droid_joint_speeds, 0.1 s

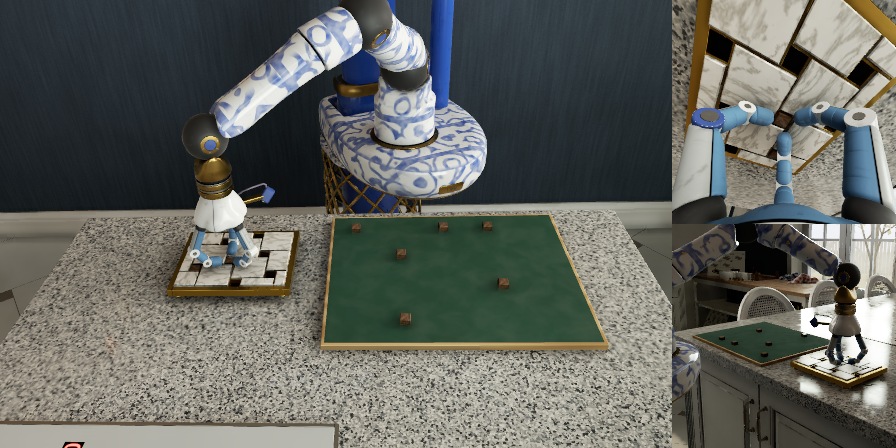R joints 34 54 -45 82 41 61 -63, 330 -475 26, 2 0 -100, 92 -40 1, 26, tips 0 -21 133, 18 11 132, -18 10 133. Torso joints 522. Base. Camera 1227 -547 694, -79 25 -56, 33 94 -5

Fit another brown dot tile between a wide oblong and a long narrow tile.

[-0.04, -0.10, -0.04, 0.02, -0.06, 0.07, 0.04, 0.82, 0.000, 0.000, 0.000, 0.000, 0.000, 0.000, 0.000, 0.000, 0.000, 0.000, 0.000, 0.000, 0.00]
